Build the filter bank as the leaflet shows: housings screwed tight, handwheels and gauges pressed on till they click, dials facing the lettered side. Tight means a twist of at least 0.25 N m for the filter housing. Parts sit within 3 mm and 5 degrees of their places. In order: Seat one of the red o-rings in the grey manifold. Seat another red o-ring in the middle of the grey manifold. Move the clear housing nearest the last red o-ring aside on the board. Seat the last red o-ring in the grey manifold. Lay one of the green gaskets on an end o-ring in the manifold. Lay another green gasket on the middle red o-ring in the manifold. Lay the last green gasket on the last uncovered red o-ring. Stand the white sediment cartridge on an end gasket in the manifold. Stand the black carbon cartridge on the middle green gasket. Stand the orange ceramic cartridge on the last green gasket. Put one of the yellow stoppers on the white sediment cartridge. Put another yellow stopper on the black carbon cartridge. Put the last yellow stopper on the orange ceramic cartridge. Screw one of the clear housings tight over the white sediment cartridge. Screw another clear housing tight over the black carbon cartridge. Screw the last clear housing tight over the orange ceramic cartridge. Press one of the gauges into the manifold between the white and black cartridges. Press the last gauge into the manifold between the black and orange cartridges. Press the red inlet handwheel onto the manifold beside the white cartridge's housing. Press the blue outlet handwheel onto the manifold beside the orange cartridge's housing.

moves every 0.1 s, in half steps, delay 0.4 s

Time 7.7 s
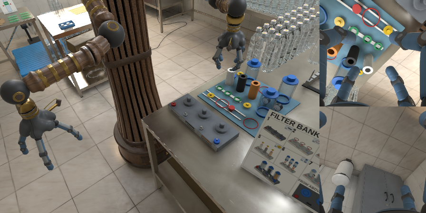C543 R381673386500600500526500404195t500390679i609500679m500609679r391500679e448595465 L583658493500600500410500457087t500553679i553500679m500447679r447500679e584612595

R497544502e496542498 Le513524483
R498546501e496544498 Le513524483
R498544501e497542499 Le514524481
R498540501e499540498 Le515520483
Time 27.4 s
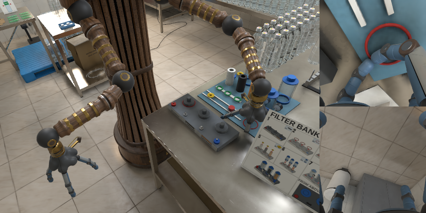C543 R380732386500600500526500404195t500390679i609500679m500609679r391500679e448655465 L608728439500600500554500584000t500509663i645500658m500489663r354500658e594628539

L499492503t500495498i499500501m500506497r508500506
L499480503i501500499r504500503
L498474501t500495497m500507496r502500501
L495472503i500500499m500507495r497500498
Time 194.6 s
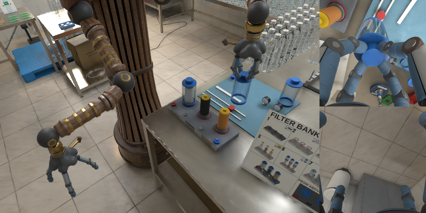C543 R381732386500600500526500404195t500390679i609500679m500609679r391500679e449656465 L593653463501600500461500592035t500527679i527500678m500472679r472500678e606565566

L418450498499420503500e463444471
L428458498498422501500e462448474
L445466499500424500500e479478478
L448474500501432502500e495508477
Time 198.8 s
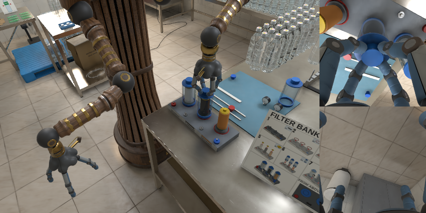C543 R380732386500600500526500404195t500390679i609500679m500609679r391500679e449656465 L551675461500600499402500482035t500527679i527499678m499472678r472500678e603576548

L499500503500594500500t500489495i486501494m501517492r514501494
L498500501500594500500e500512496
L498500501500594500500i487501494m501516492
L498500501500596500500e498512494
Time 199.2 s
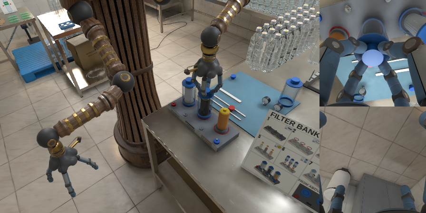C543 R380732386500600500526500404195t500390679i609500679m500609679r391500679e448655465 L551675461500600499412500548036t500527679i527499678m499471679r472500678e604579549

L498500501500596500500r514500494
L498500501500594500500e498512494
L498500501500594500500
L497500502500594500500r513500494e500512496
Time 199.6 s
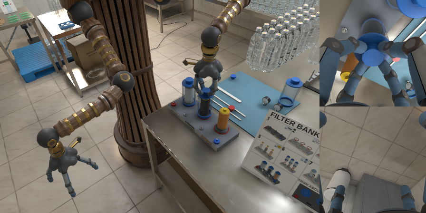C543 R380732386500600500526500404195t500390679i609500679m500609679r391500679e448656465 L551675461500600500466500594036t500527679i527499678m499472679r472501678e604581549

L497500502500594500500
L497500502500594500500e498510494
L496500500500594500500
L496500500500594500500e500514493
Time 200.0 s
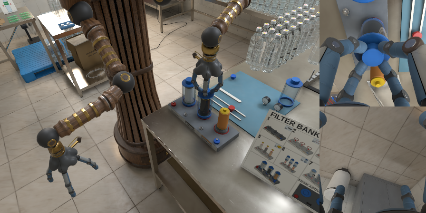C543 R380732386500600500526500404195t500390679i609500679m500609679r391500679e449656465 L551675461499600500538500593036t500527679i527500678m499472678r472501678e604583549

L497500502500596500500e500508496
L497500502500596500500
L496500500500594500500e498512494
L496500500500594500500m501515493r513499494
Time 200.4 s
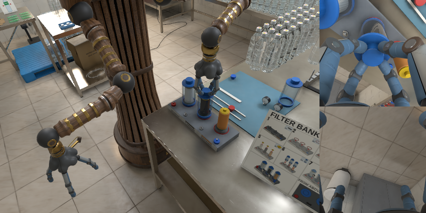C543 R380732386500600500526500404195t500390679i609500679m500609679r391500679e449656465 L551675461500600501590500544036t500527679i527500678m499472678r472501678e604584549

L497500502500594500500e497510492
L497500502501594502500e498510494
L497500502501594502500e498510494
L497500502498594501500e499506498
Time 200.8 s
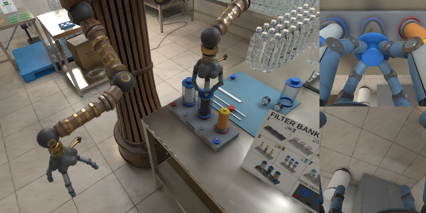C543 R380732386500600500526500404195t500390679i609500679m500609679r391500679e449656465 L551675461500600501596500473036t500528679i528500678m500472678r472501678e604586549

L495500503498596501500
L495500503500596500500e497512492
L497500502500588500500
L497500502500580500500e497508492
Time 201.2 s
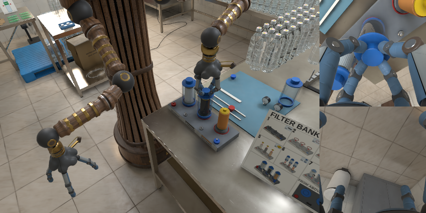C543 R380732386500600500526500404195t500390679i609500679m500609679r391500679e448655465 L551675461501600501554501416036t500527679i528500678m500472678r472500678e605587549

L497500502500556500500
L497500502500524500500
hold
hold
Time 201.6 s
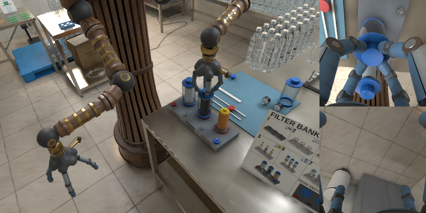C543 R381732386500600500526500404195t500390679i609500679m500609679r391500679e448655465 L551675461501600500486500401036t500527679i528500678m500472678r472500678e605588549

L498496501500500500500
hold
hold
hold
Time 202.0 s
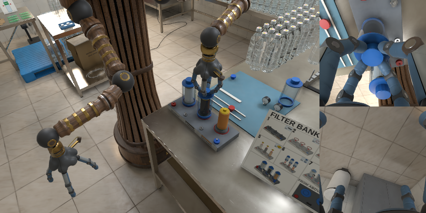C543 R380732386500600500526500404195t500390679i609500679m500609679r391500679e448655465 L551675461501600500461500408036t500527679i528500678m500472679r472500678e605588549

L497498502500498500500t500491496i489501495m500512495r510501496
L498502504t500497498i496500498m500505498r504500498
L498502504500498500500t500501500i501500500m500499500r499500500
L497500502500492500500t500501500
L497502502500468500500t500501500i501500500m500498500r498500500
L498502504500442500500t500502500i502500500m499498500r498500500e498506494
Re496500498 L498500504500422500500t500506500i505499500m499495500r495500500e498500494
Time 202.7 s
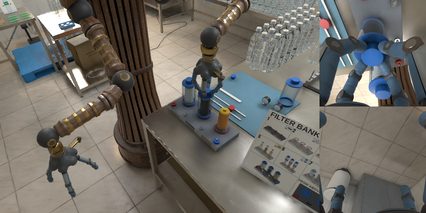C543 R380732386500600500526500404195t500390679i609500679m500609679r391500679e448655465 L551675461501600500461500408038t500528679i529500679m500471679r471500678e605588549

L499498503500410500500t500506500i505499500
L498498501500406500500t500504500i503500500m500497500e496502493
Re498496497 L498496501500406500500t500501500
L498498501500408500500
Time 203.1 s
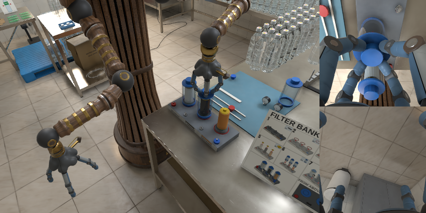C543 R380732386500600500526500403195t500390679i609500679m500609679r391500679e448654465 L551675461501600500492500400043t500530679i531501679m500469679r469500678e605589549

L498496501500408500500
L499500503500406500500e497506495
Re498500497 L498498501500406500500
L498498501500408500500
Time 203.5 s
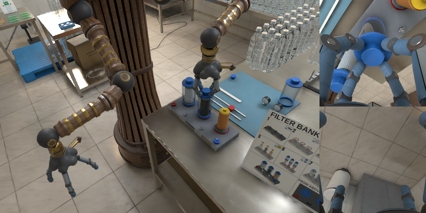C543 R380732386500600500526500404195t500390679i609500679m500609679r391500679e448655465 L551675461500600501560500420051t500535679i535500679m500465679r466500678e605588549

L498498501500408500500
L498502504500406500500
L499496503500406500500e498500497
L498498501500408500500
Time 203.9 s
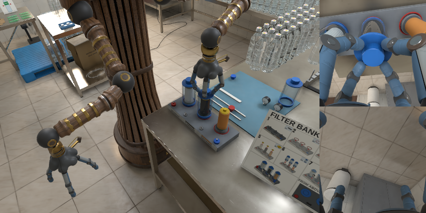C543 R380732386500600500526500404195t500390679i609500679m500609679r391500679e448655465 L551675461500600500598500479051t500535679i535500679m500465679r465500678e605587549

L498498501500408500500e496502490
L498498501500406500500
L499498503500406500500e498496497
L498500504500408500500
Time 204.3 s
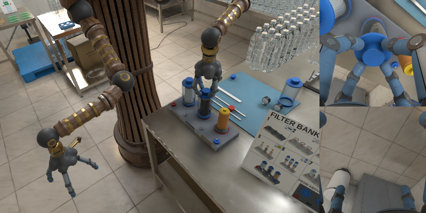C543 R380732386500600500526500404195t500390679i609500679m500609679r391500679e448655465 L551675461500600500587500549051t500535679i535500679m500465679r465500678e605587549

L498496501500408500500e498498497
L498498501500406500500
L498500504500406500500e497502492
L498498504500408500500
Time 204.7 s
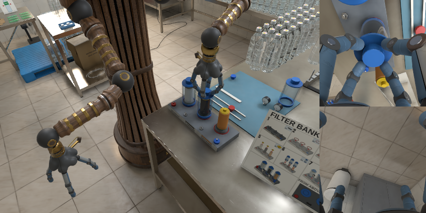C543 R380732386500600500526500404195t500390679i609500679m500609679r391500679e448654465 L551676461500600500533500594051t500535679i535500679m500465679r465500678e605587549

L499498503500408500500e497498495
L498500501500406500500
L498498501498406501500e498496497
L498498501498408501500
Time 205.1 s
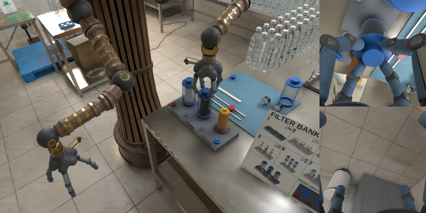C543 R380732386500600500526500404195t500390679i609500679m500609679r391500679e448654465 L551675461500600500462500593051t500535679i535500679m500465679r465500678e605586549

L499498503500408500500
L498498504500408500500e496496493
L497498502500406500500
L498496501500410500500
